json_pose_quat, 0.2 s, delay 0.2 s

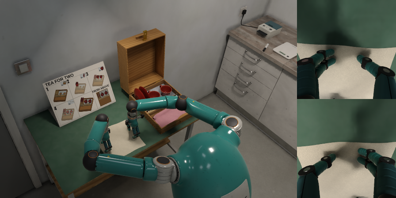R 522 121 17, -1 0 -100, -100 0 1, 50, tips 0 -33 145, 12 34 146, -12 33 146. L 525 316 16, -1 0 -100, 100 -1 -1, 50, tips 0 33 145, 12 -36 146, -12 -33 146. Base. Camera -436 742 1446, 57 -43 -70, -57 -82 5
{"right": {"position": [0.522, 0.121, 0.017], "rotation": [0.002, 0.707, -0.707, -0.004], "gripper": 0.050, "thumb": [0.000, -0.033, 0.145], "index": [0.012, 0.034, 0.146], "middle": [-0.012, 0.033, 0.146]}, "left": {"position": [0.525, 0.316, 0.016], "rotation": [0.003, -0.709, -0.705, 0.001], "gripper": 0.050, "thumb": [0.000, 0.033, 0.145], "index": [0.012, -0.036, 0.146], "middle": [-0.012, -0.033, 0.146]}, "base": [0.000, 0.000, 0.000]}

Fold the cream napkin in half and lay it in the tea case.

{"right": {"position": [0.523, 0.120, 0.008], "rotation": [0.005, 0.707, -0.707, -0.007], "gripper": 0.004, "thumb": [0.000, -0.010, 0.139], "index": [0.012, 0.012, 0.142], "middle": [-0.012, 0.012, 0.142]}, "left": {"position": [0.526, 0.317, 0.009], "rotation": [0.004, -0.709, -0.705, 0.003], "gripper": 0.003, "thumb": [0.000, 0.008, 0.139], "index": [0.012, -0.012, 0.142], "middle": [-0.012, -0.012, 0.142]}}
